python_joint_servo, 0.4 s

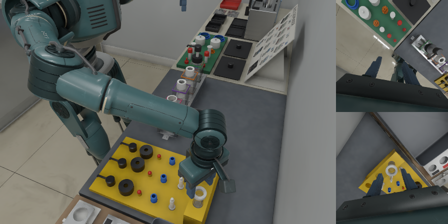R joints 97 41 -120 62 -72 71 -133, 573 -354 181, -1 1 -100, -51 -86 0, 50. L joints 108 109 -90 135 -82 106 -126, 239 419 316, 1 1 -100, 47 -89 0, 56. Torso joints 467. Base. Camera 629 -689 740, -28 68 -68, 92 39 0
right.servo_j([1.698, 0.708, -2.100, 1.074, -1.249, 1.239, -2.323])
right.gripper.move(0.050)
left.servo_j([1.891, 1.903, -1.570, 2.349, -1.439, 1.855, -2.194])
left.gripper.move(0.056)
torso.move(0.467)
base.move(0.000, 0.000, 0.000)

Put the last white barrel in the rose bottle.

right.servo_j([1.692, 0.705, -2.101, 1.073, -1.254, 1.231, -2.320])
